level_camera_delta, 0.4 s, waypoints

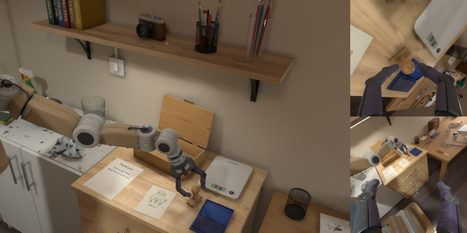R -409 518 500, 67 54 50, 37 35 -86, 126, tips 0 -74 146, 0 74 147. L 104 824 873, 47 88 -3, 85 -44 27, 42, tips 0 29 146, 0 -29 147. Camera 889, 2 51 86, 100 -3 0

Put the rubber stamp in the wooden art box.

R500500500500500500500 L502502500500499498485t500492500i500508500
